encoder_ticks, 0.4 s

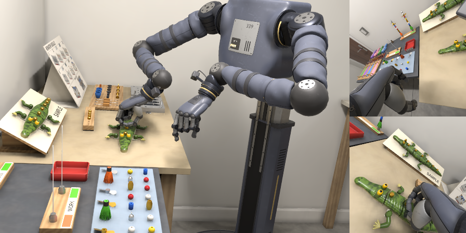R joints 46 45 -84 118 13 -96 109, 450 -204 34, 4 -3 -100, 83 -56 5, 0, tips 17 43 105, 19 52 106, 7 45 63, -10 43 56, -22 42 51. L joints 57 40 -87 130 22 -90 88, 419 100 103, 0 0 -100, -100 0 0, 34, tips 15 -13 124, 15 -80 125, 6 -43 74, -10 -41 66, -21 -39 60. Torso joints 795. Base. Camera 1177 1019 527, -58 -76 -29, -80 59 9
2577,2558,1091,3394,2201,957,3290,0,17,43,105,19,52,106,7,45,63,-10,43,56,-22,42,51,2693,2509,1055,3528,2293,1019,3049,34,15,-13,124,15,-80,125,6,-43,74,-10,-41,66,-21,-39,60,795,0,0,2048

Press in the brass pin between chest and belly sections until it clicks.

2586,2571,1104,3408,2223,950,3274,0,18,39,106,19,55,108,6,43,71,-10,39,63,-21,40,56,2693,2509,1055,3530,2292,1018,3050,34,15,-12,124,15,-80,125,6,-44,73,-10,-41,66,-22,-39,59,794,0,0,2048
